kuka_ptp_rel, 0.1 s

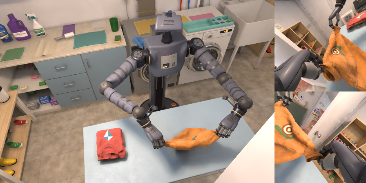R joints 78 58 -75 93 72 -41 15, 665 -264 211, 29 13 -95, 87 39 31, 0, tips 16 48 121, 20 62 126, 3 57 124, -12 54 122, -28 57 109. L joints 68 19 -36 58 81 -72 -43, 707 89 226, 14 -28 -95, -42 85 -31, 0, tips 17 -45 121, 23 -60 126, 4 -57 125, -13 -52 122, -28 -54 109. Torso joints 670. Base. Camera 1121 -456 1237, -65 13 -75, 26 96 -6

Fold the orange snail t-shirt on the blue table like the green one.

R: PTP_REL {A1 0.13, A2 -0.68, A3 1.10, A4 -0.84, A5 0.00, A6 -0.49, A7 -0.17}
L: PTP_REL {A1 0.59, A2 0.10, A3 0.41, A4 0.03, A5 0.00, A6 0.17, A7 0.58}
